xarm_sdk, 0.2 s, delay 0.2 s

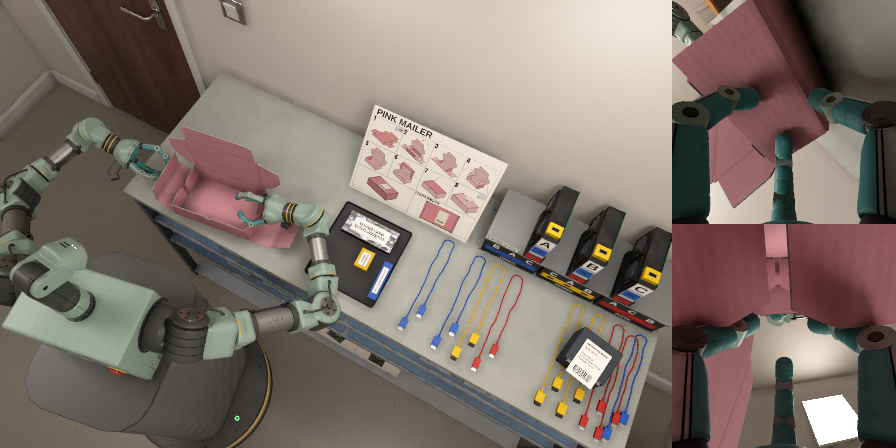R 496 -122 98, 2 97 -24, -84 14 52, 48, tips 0 -32 147, 28 16 146, -28 16 147. L 530 173 90, -6 -90 -42, 3 42 -91, 50, tips 0 33 146, 29 -16 146, -28 -16 147. Base. Camera -84 -607 1492, 39 13 -91, 30 -95 0
right.set_servo_cartesian([495.8, -122.3, 98.4, 114.5, 55.0, -160.5])
right.set_gripper_position(288)
right.move_thumb(0.0, -32.3, 146.5)
right.move_index(27.7, 15.8, 146.4)
right.move_middle(-27.7, 16.1, 146.6)
left.set_servo_cartesian([529.9, 172.7, 89.9, -115.1, -0.1, 176.4])
left.set_gripper_position(297)
left.move_thumb(0.0, 32.7, 146.3)
left.move_index(28.7, -16.4, 146.1)
left.move_middle(-28.2, -16.4, 146.5)
base.move(0.0, 0.0, 0.0)

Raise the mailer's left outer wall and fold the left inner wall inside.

right.set_servo_cartesian([494.1, -121.7, 87.3, 113.2, 55.5, -161.7])
right.set_gripper_position(340)
right.move_thumb(0.0, -34.0, 146.8)
right.move_index(40.2, 11.5, 146.9)
right.move_middle(-28.0, 16.4, 146.7)
left.set_servo_cartesian([526.2, 106.6, 100.3, -126.8, -0.2, 176.3])
left.move_thumb(0.0, 32.4, 146.3)
left.move_index(28.5, -16.3, 145.9)
left.move_middle(-28.6, -17.0, 145.9)
